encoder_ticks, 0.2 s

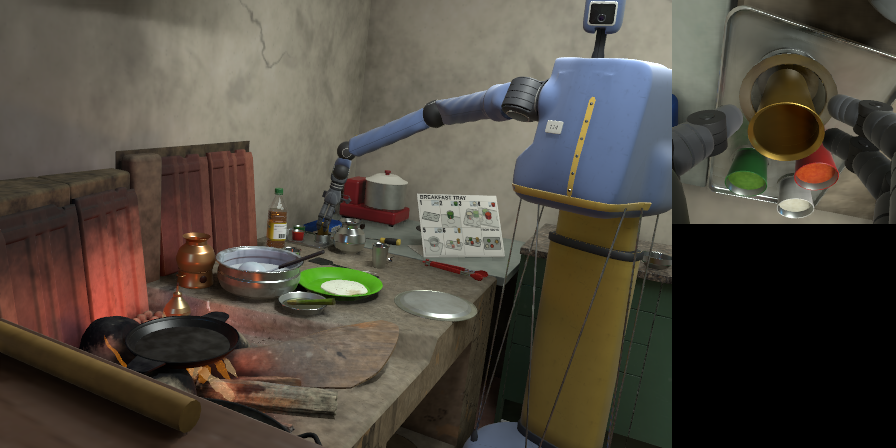R joints 114 109 -141 66 -50 0 13, 244 -1110 87, 13 -16 -98, 78 63 0, 67, tips 0 -45 177, 15 44 178, -15 44 178. Torso joints 894. Base. Camera 1909 1069 748, -60 -76 -23, -79 60 8
3348,3288,448,2804,1480,2051,2200,67,0,-45,177,15,44,178,-15,44,178,894,0,0,2048

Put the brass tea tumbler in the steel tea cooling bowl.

3308,3304,527,2834,1442,2032,2196,69,0,-48,177,15,47,178,-15,46,178,894,0,0,2048
